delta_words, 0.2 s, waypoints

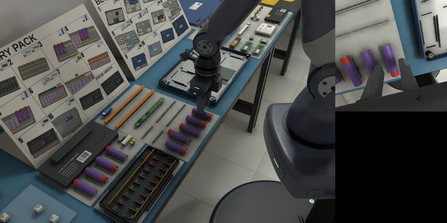R 101 644 728, 0 100 0, 51 0 86, 28. Camera 687, -1 68 74, 100 1 0

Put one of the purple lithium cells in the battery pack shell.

R down 21
